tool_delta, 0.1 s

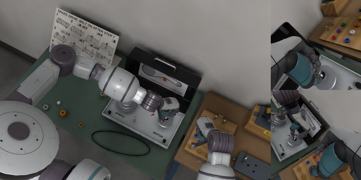R 358 1412 563, 0 100 0, -2 0 100, 20, tips 21 30 153, 22 86 154, 9 55 93. L 247 1584 748, 0 100 -1, -86 0 -52, 22, tips 20 -33 153, 34 -74 154, 9 -77 155. Base. Camera 2537, 4 87 49, 100 -5 0

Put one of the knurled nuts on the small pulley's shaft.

R500500500t500500500i500500500m500500500 L500500501501500500485t501480495i498508498m500510496 B500500500
